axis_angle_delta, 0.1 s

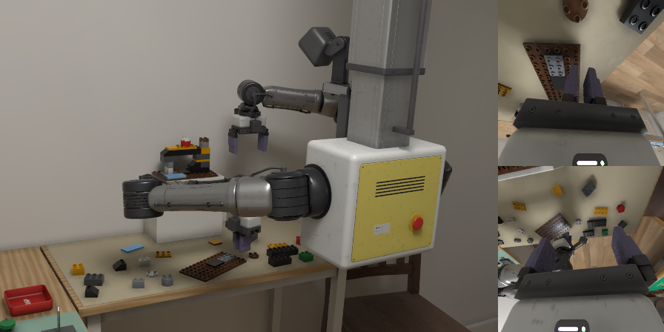R 528 37 311, 0 0 -100, 0 -100 0, 94. L 366 142 60, 0 0 -100, -97 -24 0, 14. Base. Camera -1098 1057 734, 82 -52 -24, -52 -85 5

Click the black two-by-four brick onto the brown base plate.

right position: 0.0 0.0 0.0
left position: -2.2 -6.3 -0.1; rotation: 0.00 0.00 -1.00 6.5; gripper: 4.5
base: 0.0 0.0 0.0
